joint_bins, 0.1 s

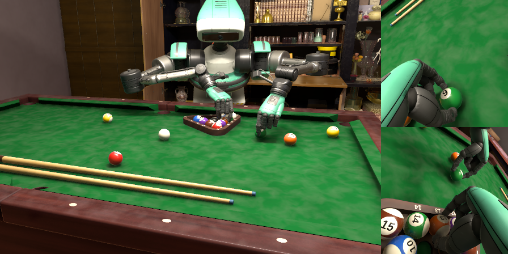R joints 101 43 -76 129 51 -66 45, 523 13 37, 9 8 -99, 74 66 12, 23, tips 14 20 124, 14 71 125, 7 45 63, -11 43 56, -22 42 51. L joints 119 47 -91 87 94 -58 16, 681 140 36, -20 -13 -97, -88 47 12, 22, tips 15 -20 124, 16 -70 125, 6 -44 67, -10 -40 59, -21 -40 54. Torso joints 22. Base. Camera 1824 -43 396, -95 -6 -29, -6 100 -2

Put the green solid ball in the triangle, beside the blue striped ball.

128 128 128 128 128 128 128 64 128 127 128 128 129 128 128 128 128 128 128 128 128 128 128 131 129 129 134 127 125 134 19 128 128 128 128 128 128 128 128 128 128 128 128 128 128 127 128 128 128 128
